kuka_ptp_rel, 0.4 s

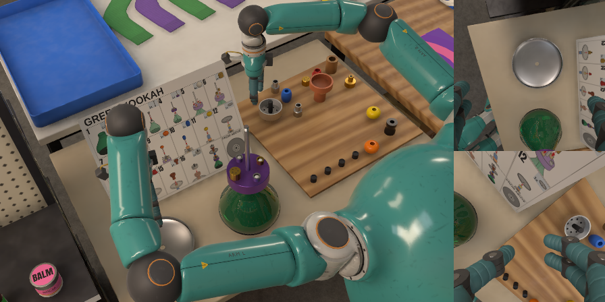R joints 132 39 -80 70 -75 96 -75, 575 -17 225, 0 -1 -100, 71 -70 1, 32, tips 0 -25 146, 12 24 147, -12 24 146. L joints 131 103 -81 103 -70 103 10, 453 404 274, 1 0 -100, 93 -36 1, 126, tips 0 75 145, 12 -74 147, -12 -74 147. Torso joints 349. Base. Camera -228 661 1231, 53 -37 -76, -63 -78 -5

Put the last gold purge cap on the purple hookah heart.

R: PTP_REL {A1 -5.62, A2 8.05, A3 -0.74, A4 0.19, A5 -2.62, A6 -1.91, A7 -8.09}
R: GRIP(32.6)
